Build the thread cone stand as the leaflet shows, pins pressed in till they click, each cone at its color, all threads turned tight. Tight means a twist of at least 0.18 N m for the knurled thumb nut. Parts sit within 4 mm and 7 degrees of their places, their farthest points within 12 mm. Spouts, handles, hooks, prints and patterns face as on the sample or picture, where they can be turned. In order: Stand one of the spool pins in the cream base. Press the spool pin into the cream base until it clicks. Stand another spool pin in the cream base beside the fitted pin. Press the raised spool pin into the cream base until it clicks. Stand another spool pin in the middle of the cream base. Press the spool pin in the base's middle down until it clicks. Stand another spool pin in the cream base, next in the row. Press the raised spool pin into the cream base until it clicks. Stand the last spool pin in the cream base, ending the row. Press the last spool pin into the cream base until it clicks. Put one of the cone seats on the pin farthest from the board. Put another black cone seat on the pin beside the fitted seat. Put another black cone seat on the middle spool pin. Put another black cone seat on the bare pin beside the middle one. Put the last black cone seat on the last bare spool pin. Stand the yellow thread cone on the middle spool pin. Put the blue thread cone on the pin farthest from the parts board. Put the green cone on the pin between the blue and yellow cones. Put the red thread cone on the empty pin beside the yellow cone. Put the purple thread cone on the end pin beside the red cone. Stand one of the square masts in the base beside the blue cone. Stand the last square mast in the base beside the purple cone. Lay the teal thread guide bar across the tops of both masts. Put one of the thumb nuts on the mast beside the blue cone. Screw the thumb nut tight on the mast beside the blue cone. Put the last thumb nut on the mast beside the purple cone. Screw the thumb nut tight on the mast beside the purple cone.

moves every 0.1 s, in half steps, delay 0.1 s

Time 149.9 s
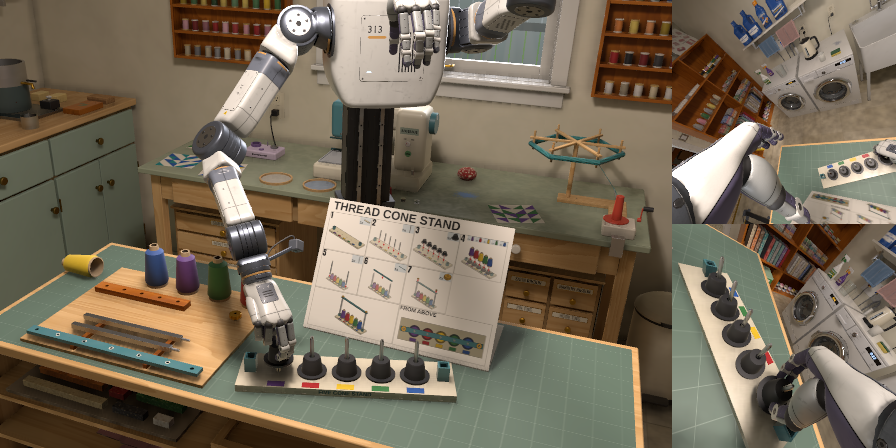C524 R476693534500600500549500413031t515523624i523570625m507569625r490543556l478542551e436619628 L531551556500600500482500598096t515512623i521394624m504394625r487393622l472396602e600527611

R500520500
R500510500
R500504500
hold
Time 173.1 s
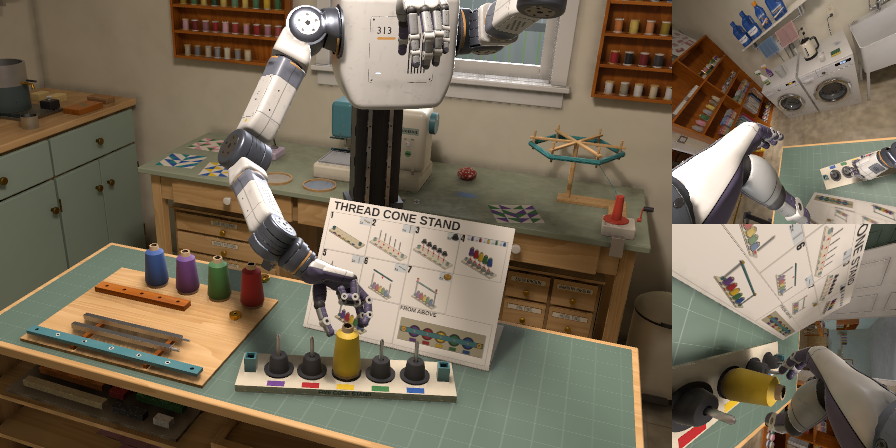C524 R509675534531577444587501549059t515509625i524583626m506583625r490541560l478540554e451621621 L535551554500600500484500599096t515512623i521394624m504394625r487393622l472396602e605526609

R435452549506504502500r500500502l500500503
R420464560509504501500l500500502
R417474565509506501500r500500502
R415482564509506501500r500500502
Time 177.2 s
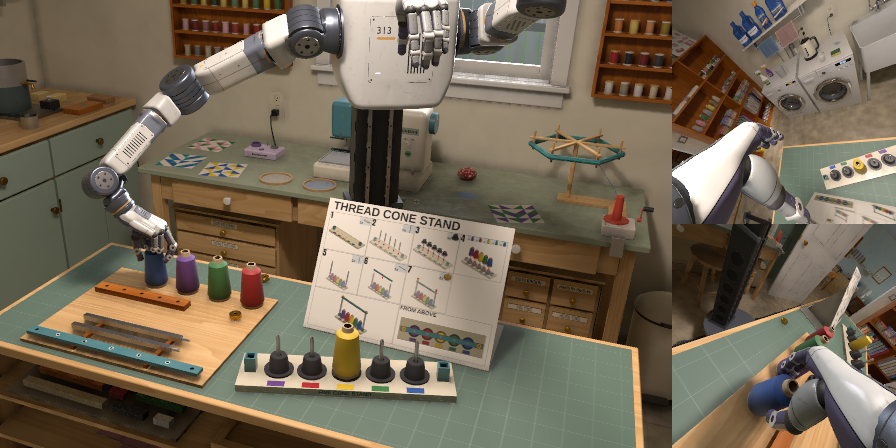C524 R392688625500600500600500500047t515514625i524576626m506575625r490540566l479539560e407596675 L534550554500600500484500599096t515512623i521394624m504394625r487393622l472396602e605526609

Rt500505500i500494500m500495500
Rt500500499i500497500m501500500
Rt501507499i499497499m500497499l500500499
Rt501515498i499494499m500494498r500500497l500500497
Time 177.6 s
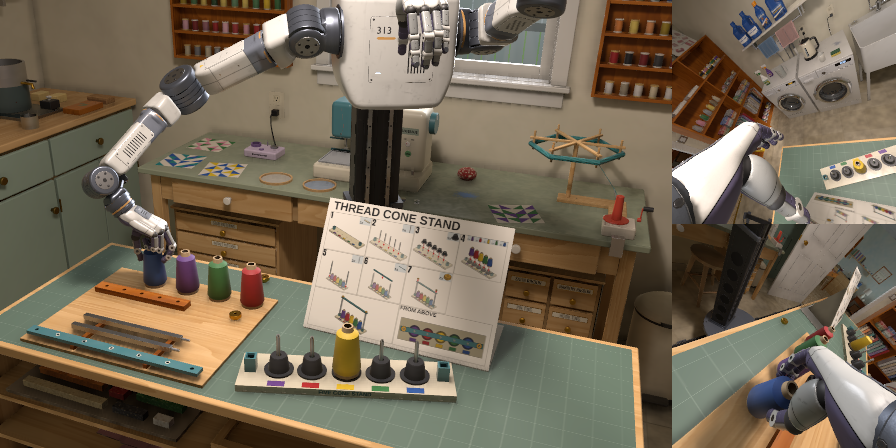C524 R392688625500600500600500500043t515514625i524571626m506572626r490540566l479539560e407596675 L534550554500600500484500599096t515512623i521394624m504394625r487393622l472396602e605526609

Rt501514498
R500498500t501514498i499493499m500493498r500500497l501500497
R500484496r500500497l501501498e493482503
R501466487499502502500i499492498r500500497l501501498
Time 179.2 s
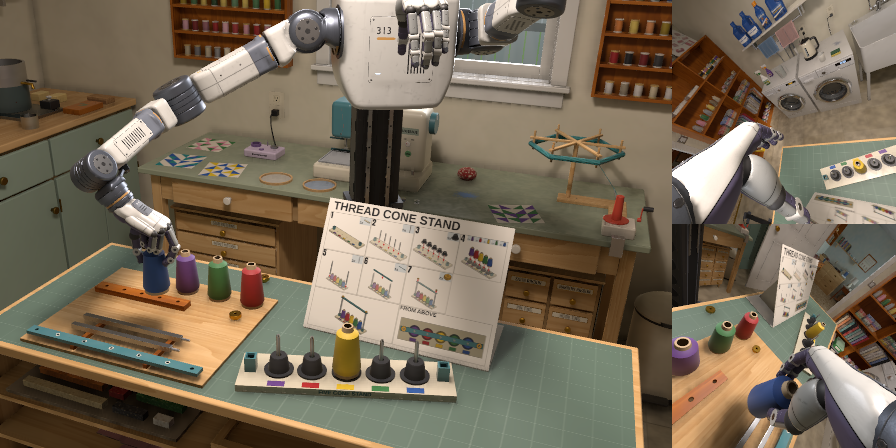C524 R409663572500600500600500490040t515516625i524571625m507571625r490542556l478541551e410596645 L534550554500600500484500599096t515512623i521394624m504394625r487393622l472396602e605526609

R582472429499506502500
R588472438498506499500
R593474446498504499500
R595476452500504500500
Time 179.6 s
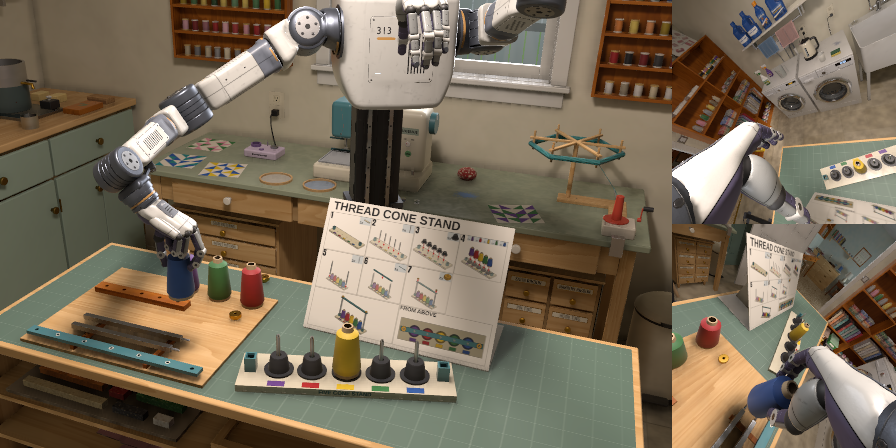C524 R427657557500600500599500486040t515516625i524571625m507571625r490543556l478541551e416599636 L534550554500600500484500599096t515512623i521394624m504394625r487393622l472396602e605526609

R601478458500506500500
R604480465498506499500
R606480473498506499500
R608482477t502519496e527512477
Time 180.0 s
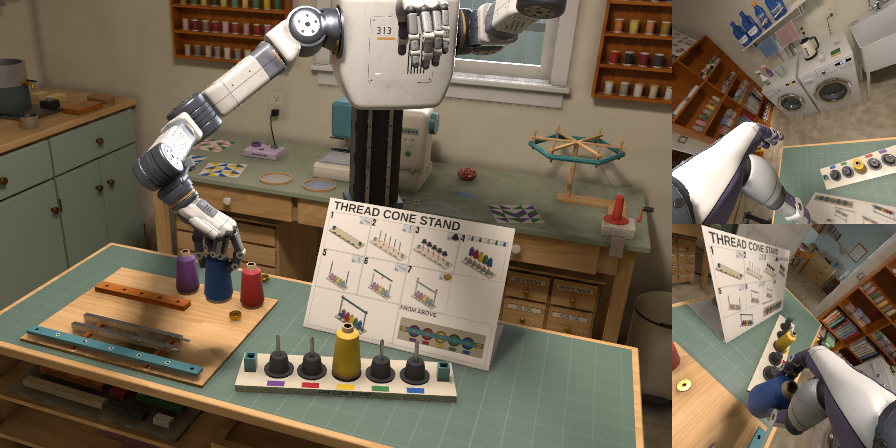C524 R449652548499600500598501482040t515516625i524571625m507571625r490543556l478541551e422602630 L534551554500600500484500599096t515512623i521394624m504394625r487393622l472396602e605526609

R608484480498504499500
R609488483500506500500
R610490485500506500500
R609490487498506499500
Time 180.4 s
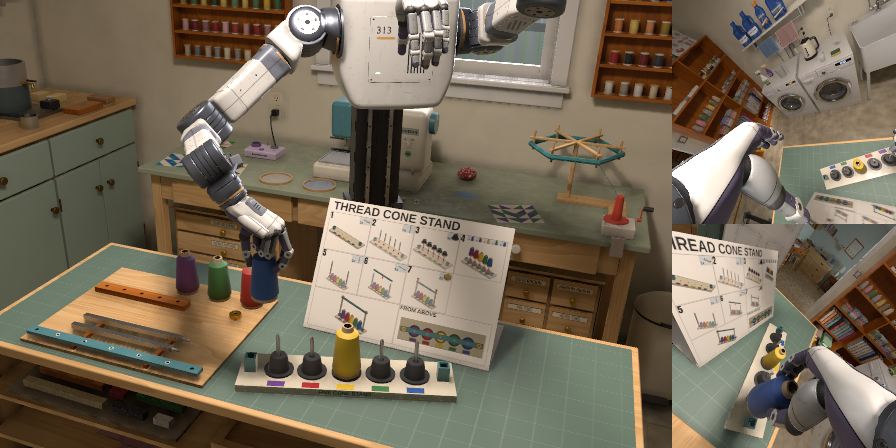C524 R472649544499600500598501478040t515516624i524571625m507571625r490543556l478541551e428606625 L534550554500600500484500599096t515512623i521394624m504394625r487393622l472396602e605526609

R610490488
R610494488501504498500
R612496489501506498500
R611498486500506500500
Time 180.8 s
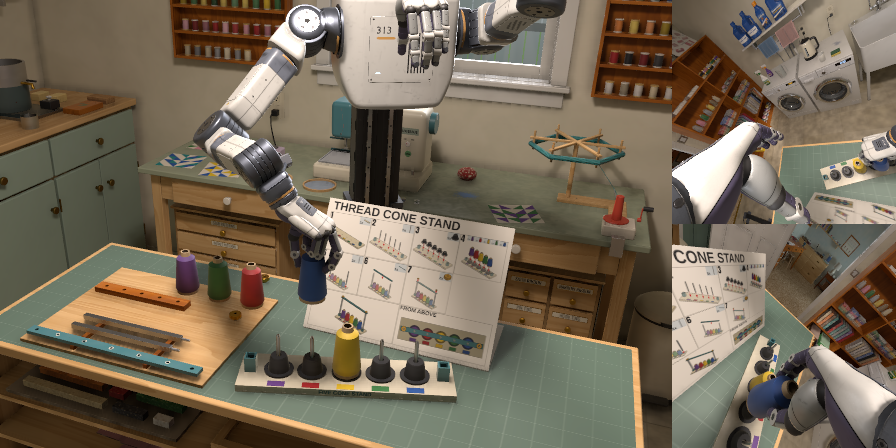C524 R496648541500600500597500475040t515516624i524571625m507571625r490543556l478541551e439610618 L534550554500600500484500599096t515512623i521394624m504394625r487393622l472396602e605526609

R610502485499506502500
R611506484498506499500
R607514481498506499500
R605520478
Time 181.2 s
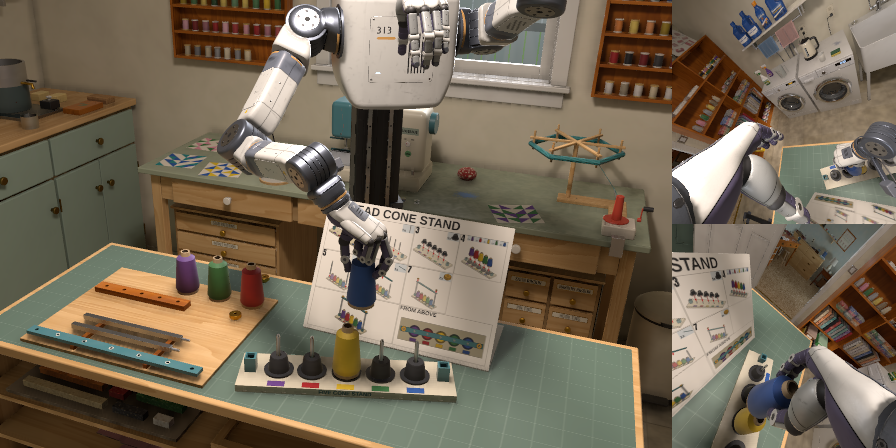C524 R520649538500600500596500471040t515516624i524571625m507571625r490543556l478541551e453612611 L534550554500600500484500599096t515512623i521394624m504394625r487393622l472396602e605526609

R597530475500506500500
R586540475
R561548480498504499500
R535546487498504499500
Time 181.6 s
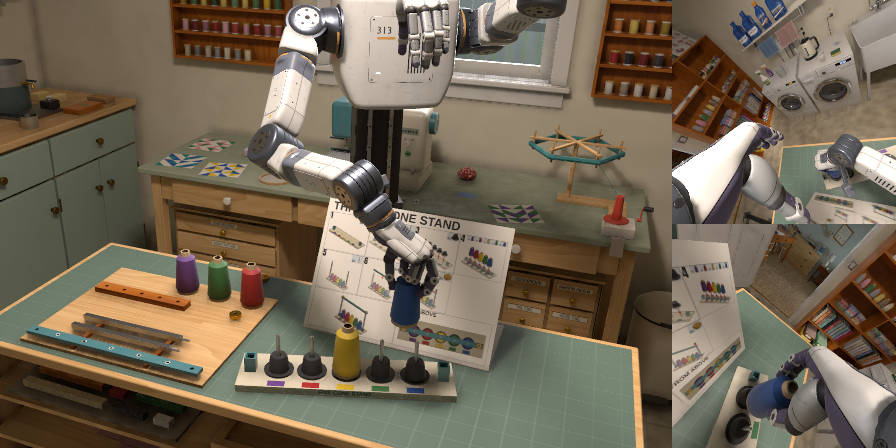C524 R540656532500600501595501467040t515516624i524571625m507571625r490543556l478541551e470613605 L535550554500600500484500599096t515512623i521394624m504394625r487393622l472396602e605526609

R515538495
R504526498
R500514500
hold
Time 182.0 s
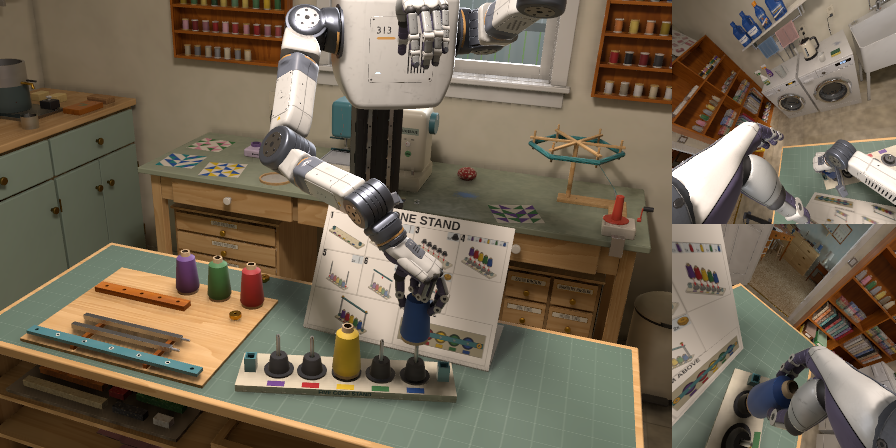C524 R543664531500600500594500466040t515516624i524571625m507571625r490543556l478541551e476613605 L534550554500600500484500599096t515512623i521394624m504394625r487393622l472396602e605526609

R500500500500502500500
hold
hold
hold
R503500499498500499500
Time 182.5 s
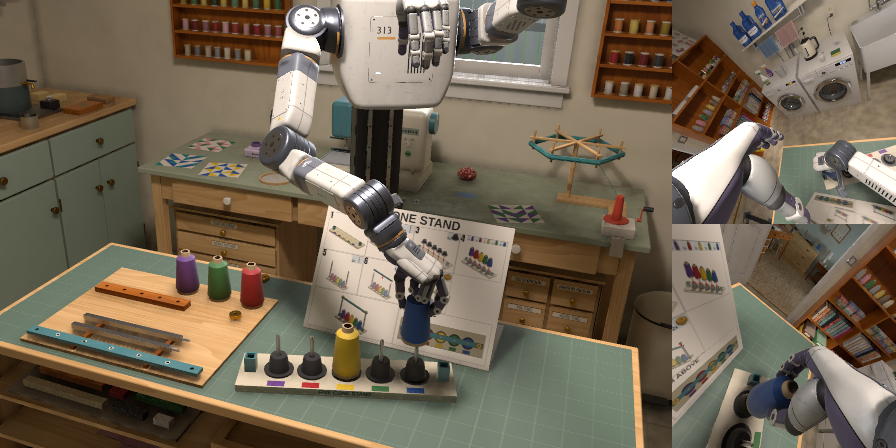C524 R543664531500600500594500465040t515516624i524571625m507571625r490543556l478541551e476614605 L534550554500600500484500599096t515512623i521394624m504394625r487393622l472396602e605526609

R507504497499500497500
R506516499
R501528498
R500544500
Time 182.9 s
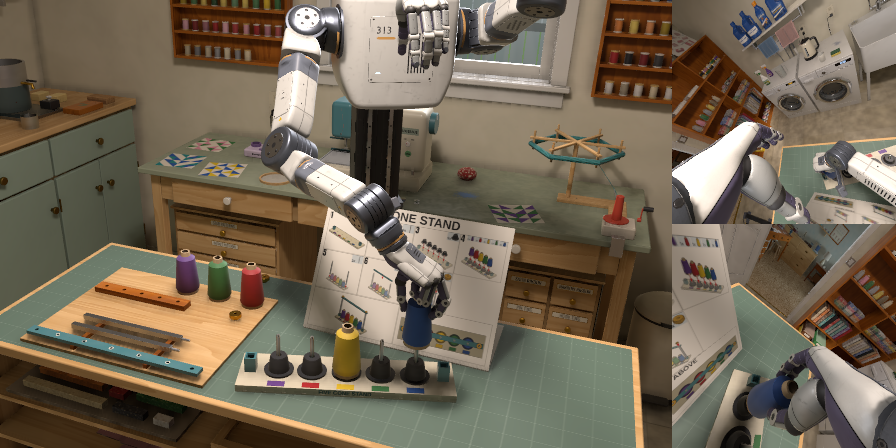C524 R544666530501600500594499465040t515516624i524571625m507571625r490543556l478541551e477614605 L534550554500600500484500599096t515512623i521394624m504394625r487393622l472396602e605526609

R500554500
R500556500
R500552500
R502540501
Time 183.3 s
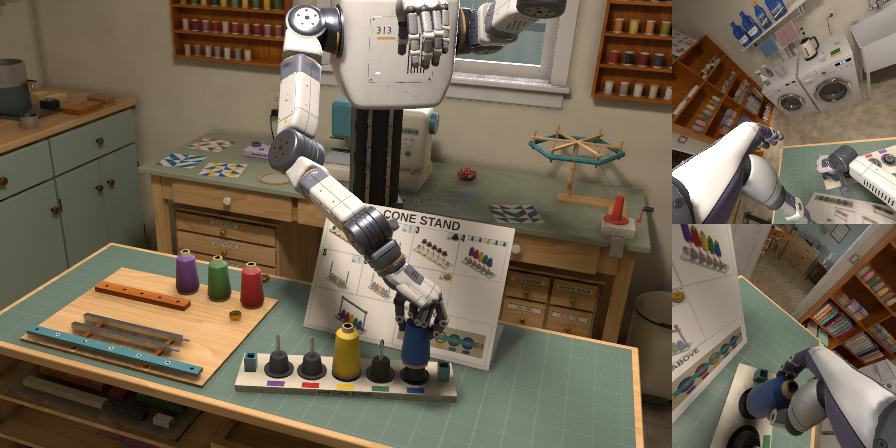C524 R544678530501600500594499465040t515516624i524571625m507571625r490543556l478541551e481615606 L534550554500600500484500599096t515512623i521394624m504394625r487393622l472396602e605526609

R500528500
R500520500
R500516500
R500508500
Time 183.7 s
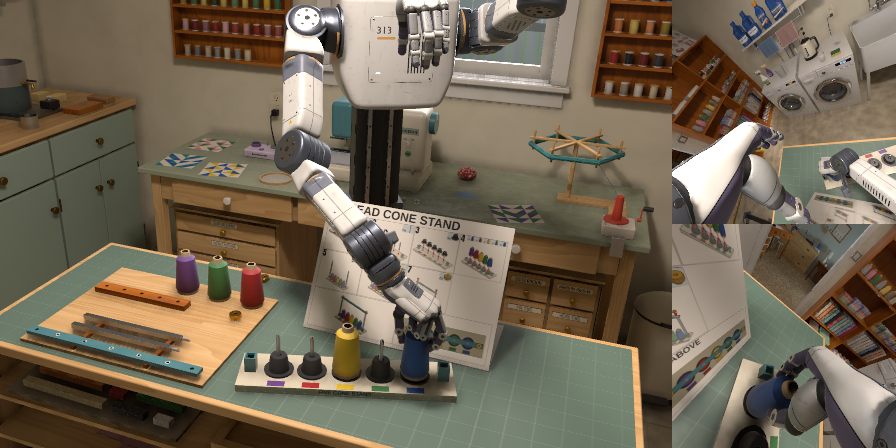C524 R544684531501600500594499465040t515516624i524571625m507571625r490543556l478541551e485615606 L534550554500600500484500599096t515512623i521394624m504394625r487393622l472396602e605526609

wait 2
Rt501509499i499495499m499495499
R500498500t500501500i500499500m500499500
Rt500498500i500502500m500502500
R500496500t500496500i500504500m501504500
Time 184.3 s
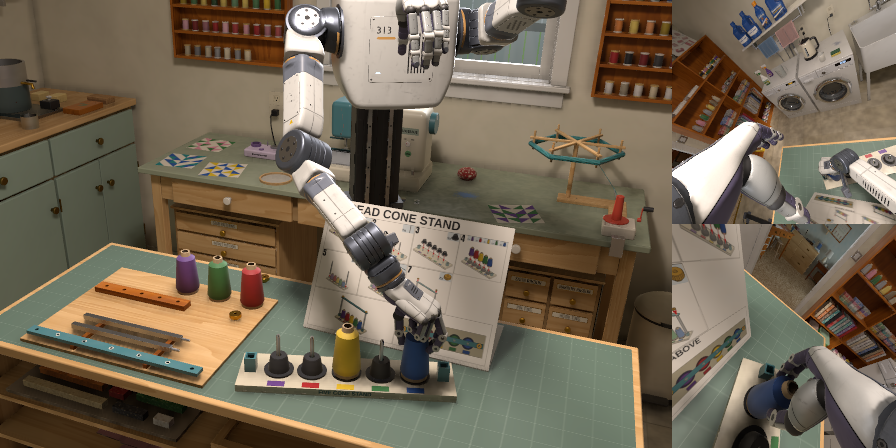C524 R544684531501600500594499465041t515515624i524571626m506571625r490543556l478541551e485615606 L534550554500600500484500599096t515512623i521394624m504394625r487393622l472396602e605526609

R500484500t500492500i500513500m500512500r500499502l500499502
R497466501500502500500r500500504l500499504
R490446505500512500500t500499500i499507500r500499503l500499503
R481432514500524500500t500501500i499503500m500504500r500498506l501499505
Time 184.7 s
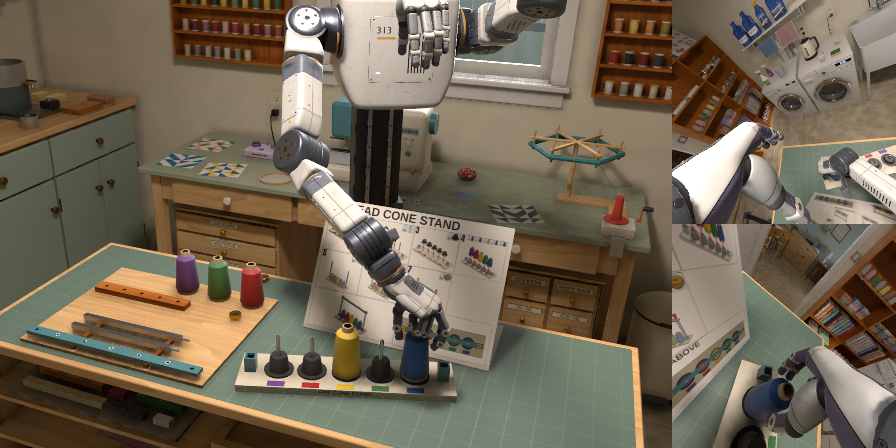C524 R544681530501600500594499465059t515508624i524582626m506582626r490542558l478540553e483616606 L535550554500600500484500599096t515512623i521394624m504394625r487393622l472396602e605526609

R466438526500532500500t500501500m500502500
R455448533500536500500r500499505l500499504
R446460539501538498500r500500502l500500502e425520542
R442468541501536498500r500500502e430518545
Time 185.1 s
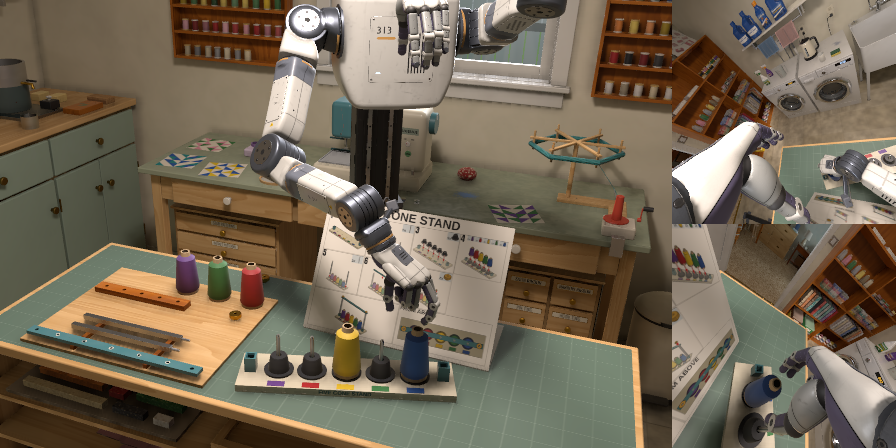C524 R538668535501600499584499445062t515508624i524585626m506585626r490540564l479539559e469621613 L534550554500600500484500599096t515512623i521394624m504394625r487393622l472396602e605526609

R437478545502536501500r500500501
R435482546502536501500
R431486548500536500500
R427490553500536500500
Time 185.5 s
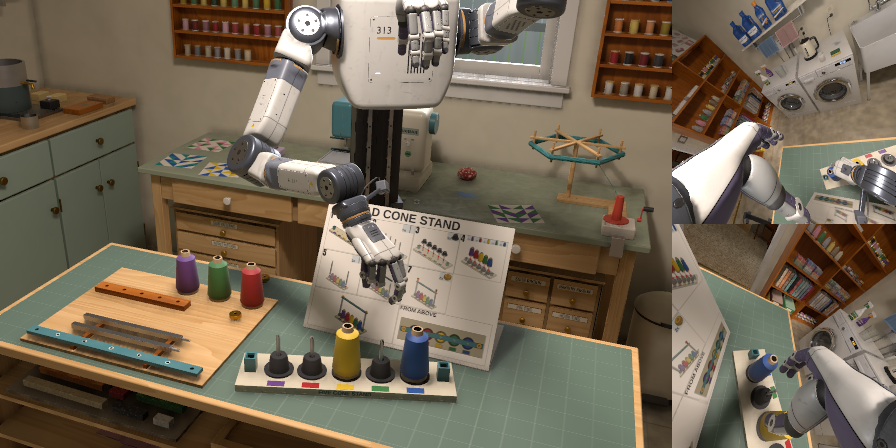C524 R524662545501600499566499425062t515508624i523585626m506585626r490540566l479539560e454625624 L534551554500600500484500599096t515512623i521394624m504394625r487393622l472396602e605526609

R421494559503536499500
R419496559503534499500
R414500559502534501500
R414504559502534501500
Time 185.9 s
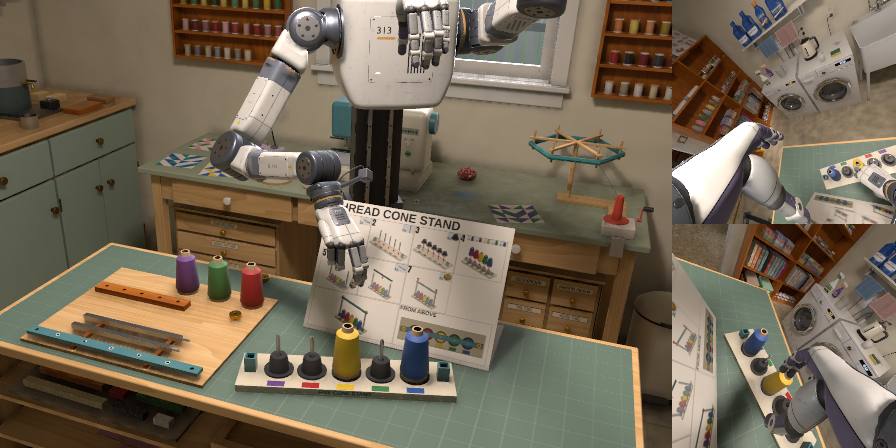C524 R507660557501600499543499410062t515508624i523585626m506585626r490540566l479539560e442626640 L534550554500600500484500599096t515512623i521394624m504394625r487393622l472396602e605526609

R415506562502534501500
R414508563502532501500
R415510562500530500500
R413512560500528500500
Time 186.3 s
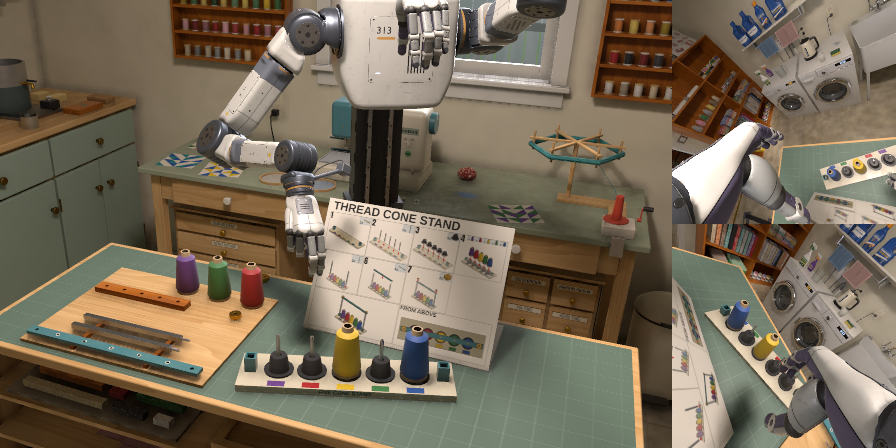C524 R489661571501600500519500402062t515508624i523585626m506585626r490540566l479539560e431624658 L534550554500600500484500599096t515512623i521394624m504394625r487393622l472396602e605526609

R413514560502528501500
R416514560501526503500
R415516562501524503500
R413518560502524501500
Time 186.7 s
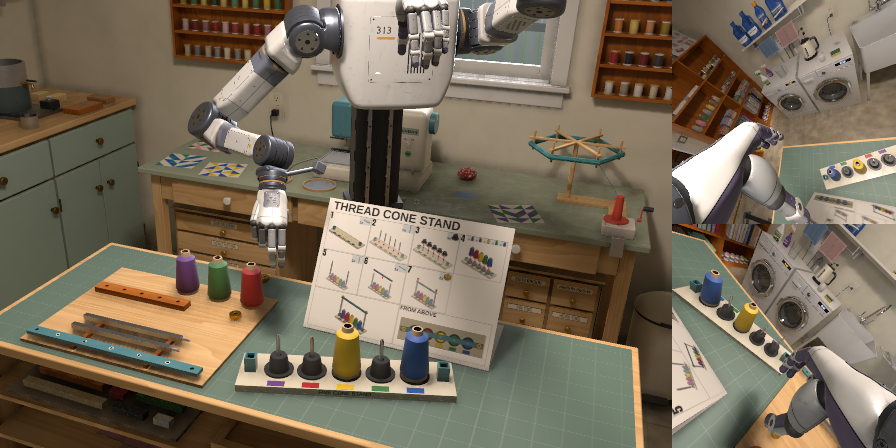C524 R470664584500600499498499400062t515508624i523585626m506585626r490540566l479539560e423617677 L534550554500600500484500599096t515512623i521394624m504394625r487393622l472396602e605526609

R413520560502524501500
R416522560500522500500
R418524561500520500500
R421524556502518501500
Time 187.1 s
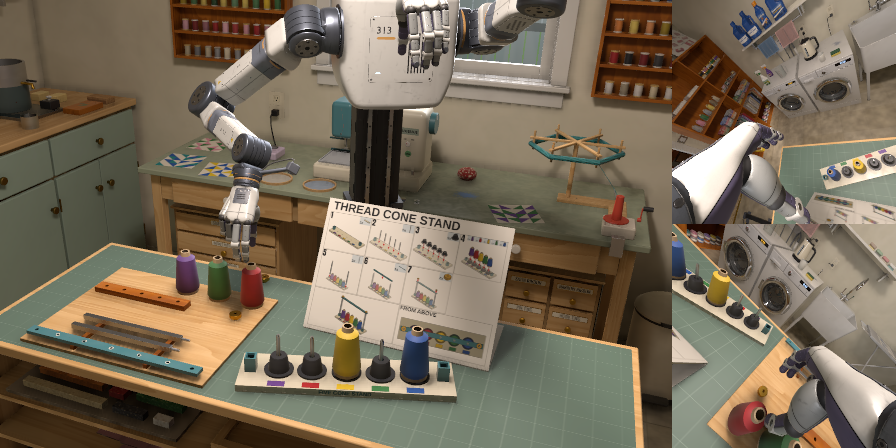C524 R452668597500600500481500402062t515508624i523585626m506585626r490540566l479539560e420609696 L534550554500600500484500599096t515512623i521394624m504394625r487393622l472396602e605526609

R431524548502516501500
R444522538499514502500
R462520525499512502500
R477518516500508500500
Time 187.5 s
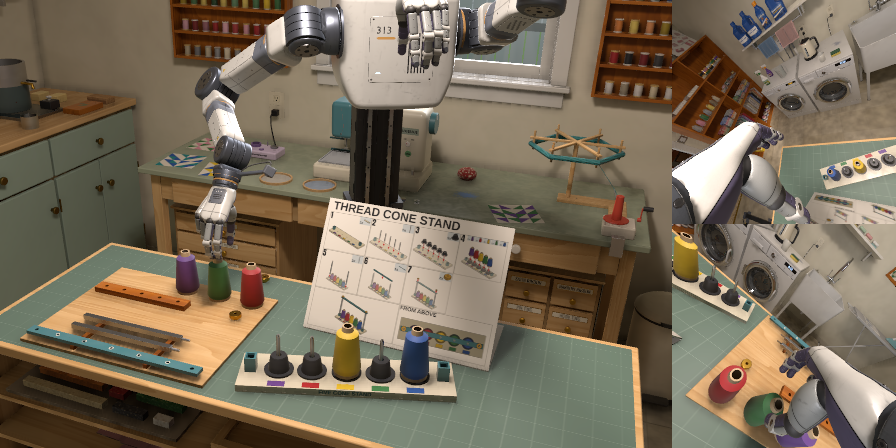C524 R437673608500600500469500405062t515508624i523585626m506585626r490540566l479539560e423603709 L534550554500600500484500599096t515512623i521394624m504394625r487393622l472396602e605526609

R490512508
R496504502502502501500
R500500500
R501500498500500500500
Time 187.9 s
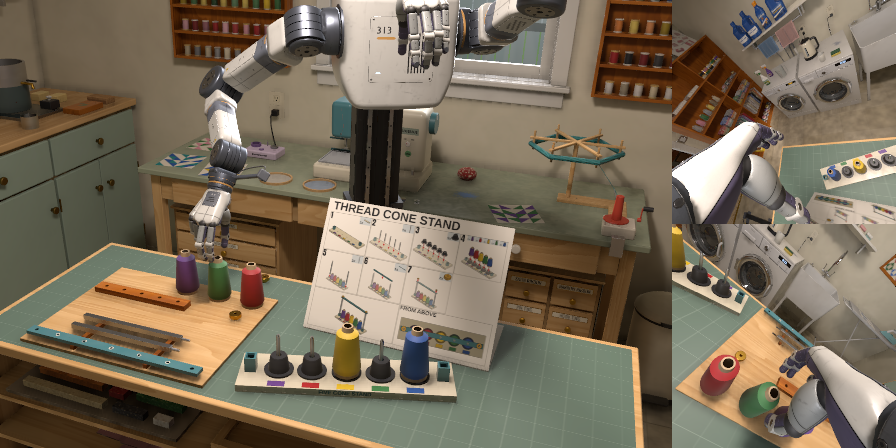C524 R433675610500600500465500406062t515508624i523585626m506585626r490540566l479539560e425603711 L534550554500600500484500599096t515512623i521394624m504394625r487393622l472396602e605526609

hold
hold
R502514501
R503530499t500505500i500496500m500495500
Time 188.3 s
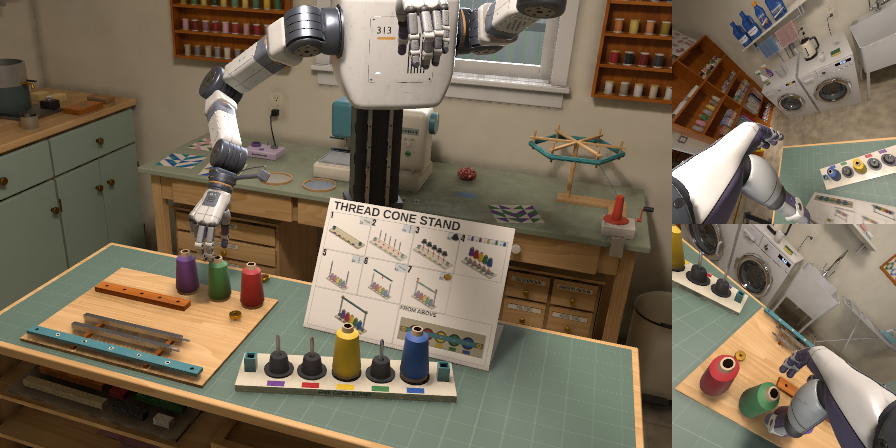C524 R434676610500600500465500406062t515508624i523585626m506585626r490540566l479539560e425603711 L534550554500600500484500599096t515512623i521394624m504394625r487393622l472396602e605526609

R501542498
R500546500t500505500i500496500m500495500
R500542500t500504500i500496500m500495500
R500532500t500504500i500495500m500495500
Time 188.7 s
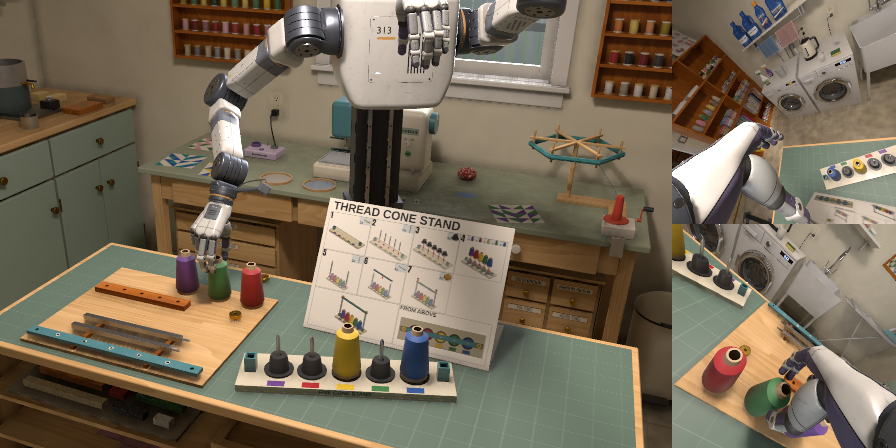C524 R434685610500600500465500406052t515513624i523581626m506580626r490540566l479539560e427607710 L534550554500600500484500599096t515512623i521394624m504394625r487393622l472396602e605526609

R498518499t500504500i500495500m500495500
R500506500t500504500i500494500m500495500
Rt500504500i500494500m500495500
Rt500501500i500499500m500499500
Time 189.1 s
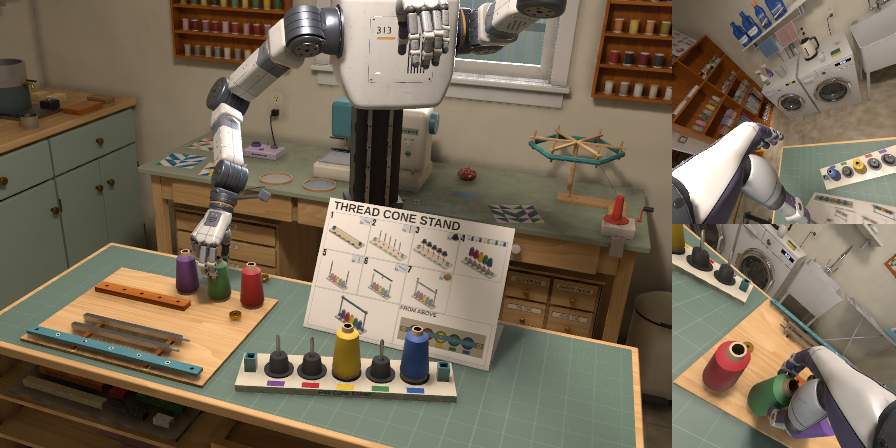C524 R434688610500600500466500406043t515517625i524575626m506574626r490540566l479539560e429610710 L534550554500600500484500599096t515512623i521394624m504394625r487393622l472396602e605526609

Rt500508499i500497499m500497499r500500499l500500499
Rt501515497i499494498m500494497r500500497l500500497
Rt501518496i499492498m500492497l501500497
Rt501517497r500500497
R500496500t501517497i499490499m500491498r500500497l501501498
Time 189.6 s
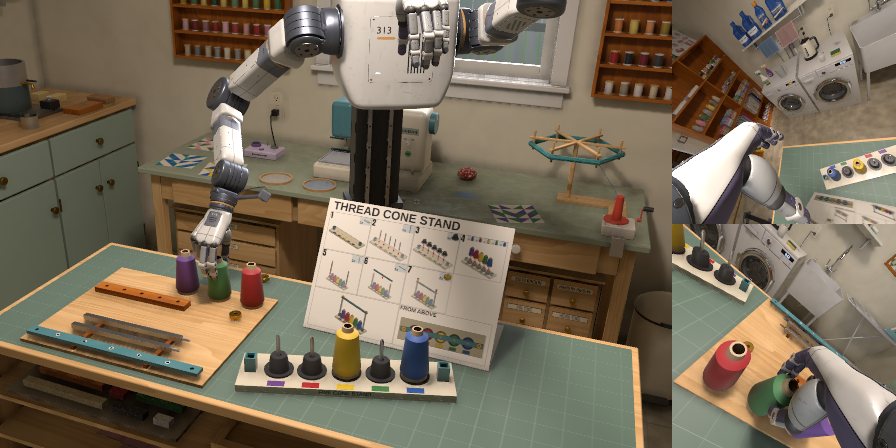C524 R434688610500600500465500406040t515518624i524574625m506573625r490540564l479539557e429610710 L534550554500600500484500599096t515512623i521394624m504394625r487393622l472396602e605526609

R501480498r500500497l500500498e487486499
R500460493500498500500i499490498r500500497l500500498
R500438474500494500500r500500497l500500498
R502424453500490500500
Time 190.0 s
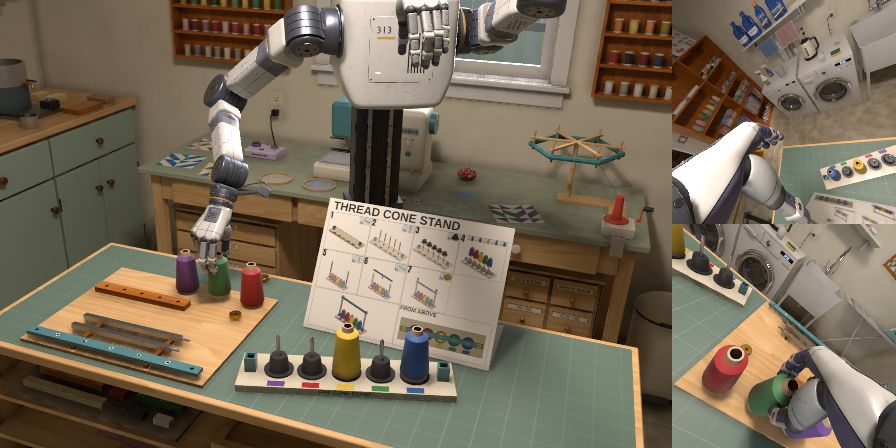C524 R434684610500600500466500406040t515518624i524573626m506573625r490540560l479540555e427607709 L534550554500600500484500599096t515512623i521394624m504394625r487393622l472396602e605526609

R509422432500488500500t501518497r500501498l500501498
R513430418500488500500
R518438409500488500500
R527442408500488500500r499501499l500501499e461488398
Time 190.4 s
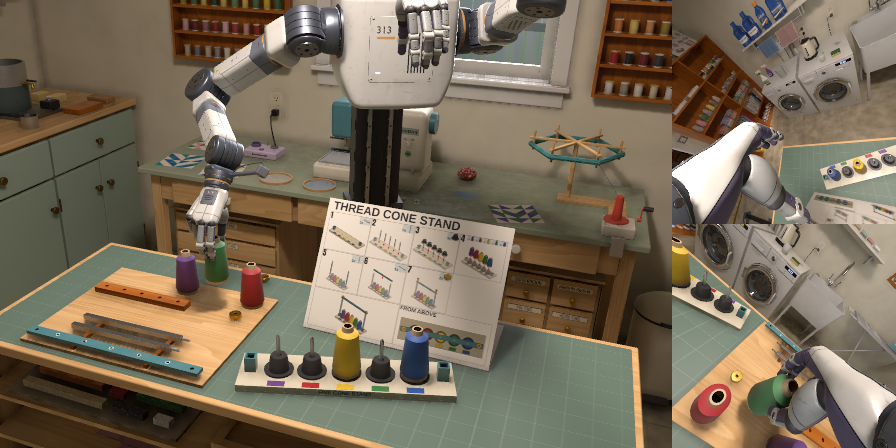C524 R435668596500600500474500404040t515518624i524573625m507572625r490541558l479541552e416602697 L534550554500600500484500599096t515512623i521394624m504394625r487393622l472396602e605526609

R538446408500486500500
R547452413500486500500
R558456418500486500500r500501499
R567460422500484500500
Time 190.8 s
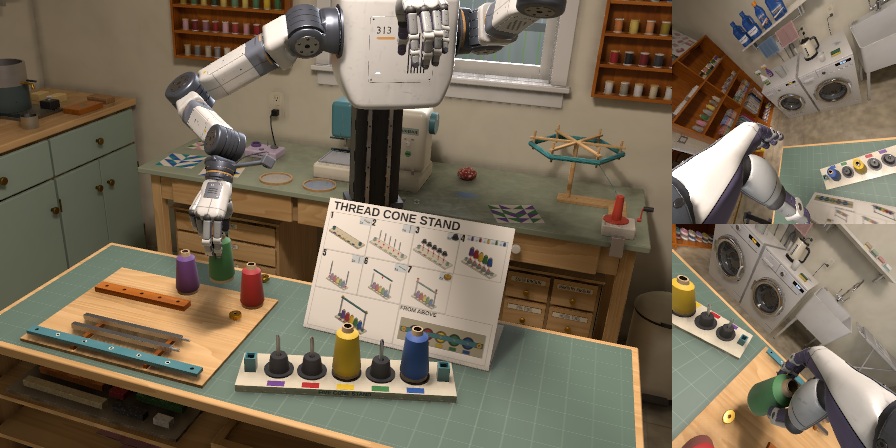C524 R443656576500600500483500401040t515518624i524573625m507572625r490541557l478542551e410600675 L534550554500600500484500599096t515512623i521394624m504394625r487393622l472396602e605526609

R580464428498484499500
R587468435498484499500
R594472444498484499500
R598474449498486499500
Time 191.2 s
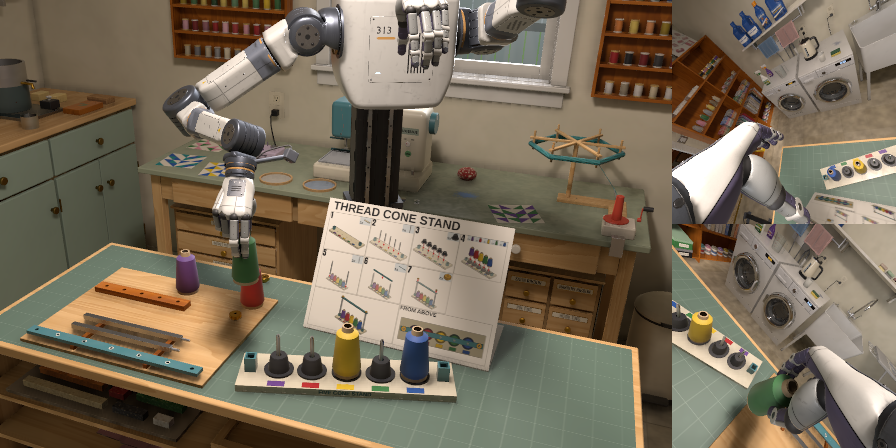C524 R459649561500600500495500400040t515518624i524573625m507572625r490542556l478542551e414606654 L534550554500600500484500599096t515512623i521394624m504394625r487393622l472396602e605526609

R603480455500486500500
R603486459500484500500
R605490463498484499500
R607494464498486499500
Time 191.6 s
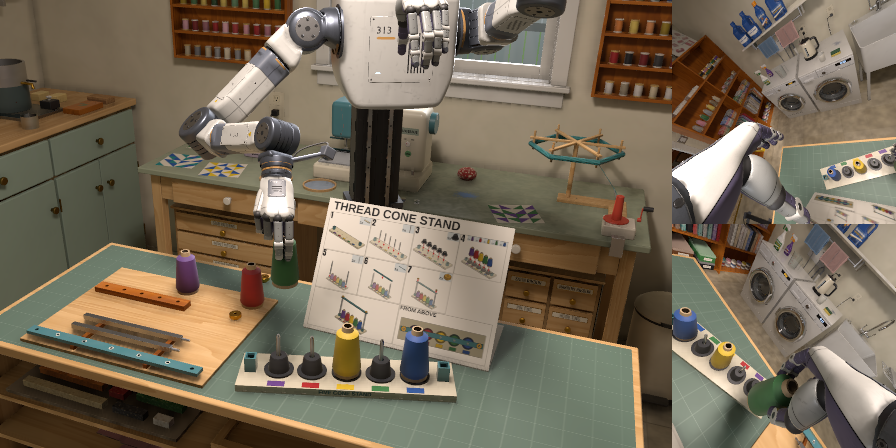C524 R481645550499600501506501400040t515518624i524573625m507572625r490542556l478542551e428614638 L534550554500600500484500599096t515512623i521394624m504394625r487393622l472396602e605526609

R604502465498486499500
R606508466498484499500
R604516465500484500500
R602526461500484500500
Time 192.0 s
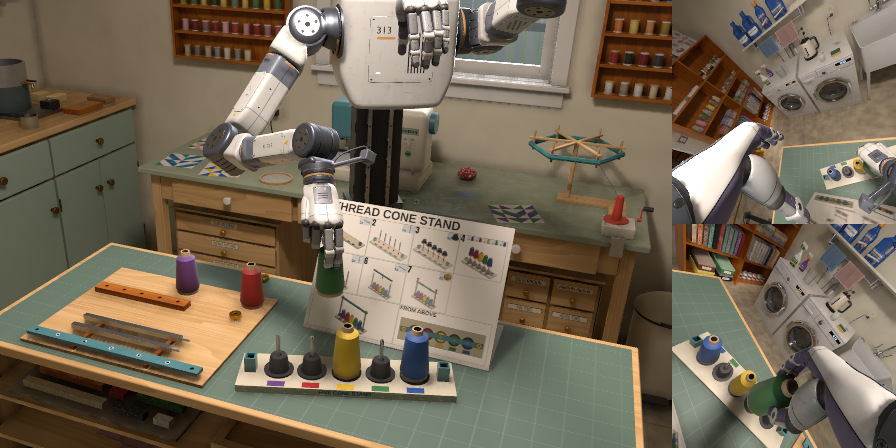C524 R503645543500600500518500402040t515518624i524573625m507572625r490542556l478542551e444619625 L534550554500600500484500599096t515512623i521394624m504394625r487393622l472396602e605526609

R590542461498484499500
R574556462498484499500
R548558474500488500500
R526552486500492500500
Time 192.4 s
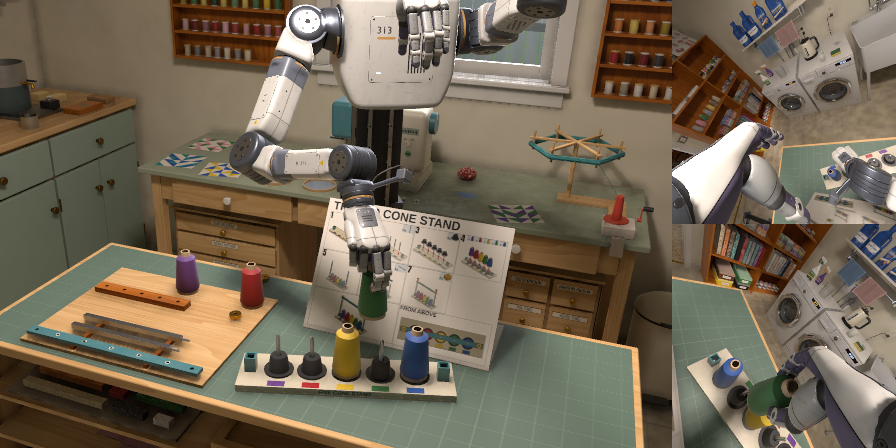C524 R523654534499600500530500405040t515518624i524573625m507572625r490542556l478542551e460621617 L535550554500600500484500599096t515512623i521394624m504394625r487393622l472396602e605526609

R509542494498496499500
R501528498498498499500
R499514502
hold
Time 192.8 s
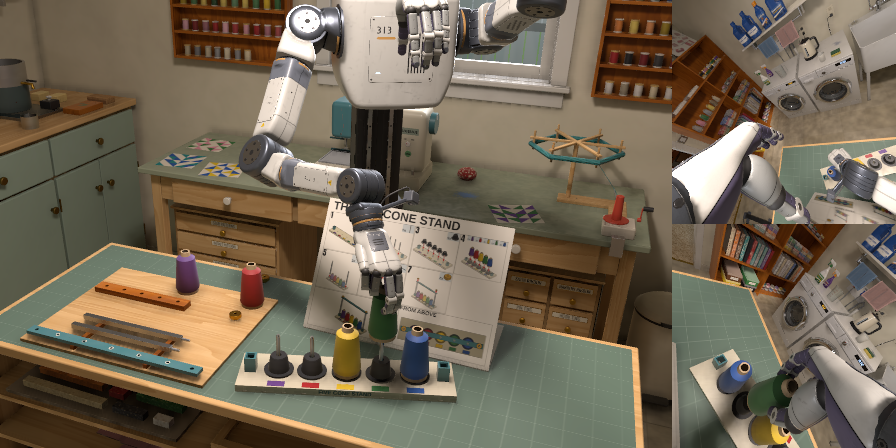C524 R527663532499600500534500406040t515518624i524573625m507572625r490542556l478542551e464622616 L534550554500600500484500599096t515512623i521394624m504394625r487393622l472396602e605526609

hold
hold
hold
hold
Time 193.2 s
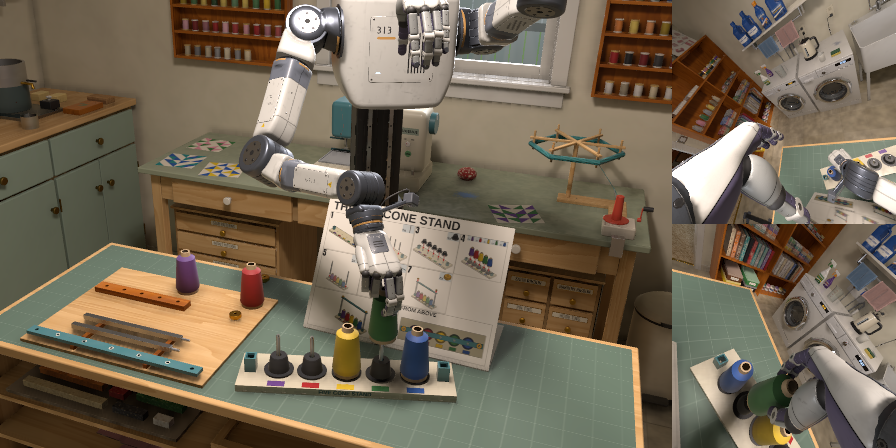C524 R527664532500600500534500406040t515518624i524573625m507572625r490542556l478542551e464622617 L534550554500600500484500599096t515512623i521394624m504394625r487393622l472396602e605526609

R498504499
R498508496
R499518497
R501528498
R500542500
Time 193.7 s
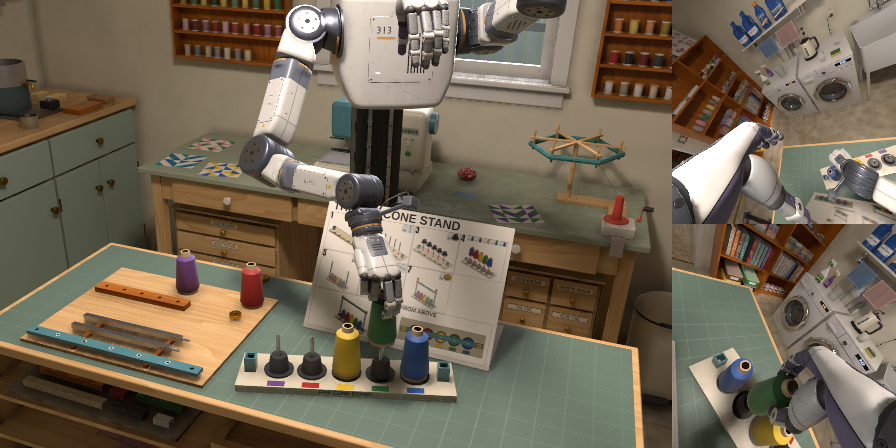C524 R526666531500600500534500406040t515518624i524573625m507572625r490542556l478542551e464622617 L534550554500600500484500599096t515512623i521394624m504394625r487393622l472396602e605526609

R500554500
R499558502
R501554503
R500540500
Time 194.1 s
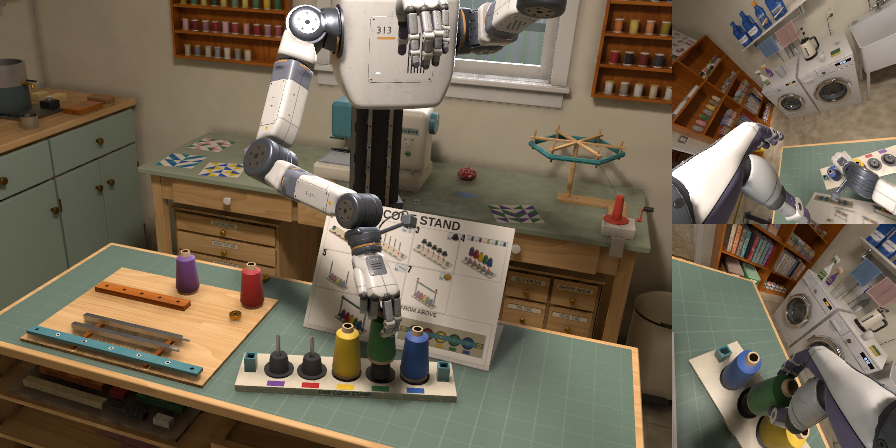C524 R526676531500600500534500406040t515518624i524573625m507572625r490542556l478542551e466624619 L534550554500600500484500599096t515512623i521394624m504394625r487393622l472396602e605526609

R500528500
R500520500
R500516500
R500508500
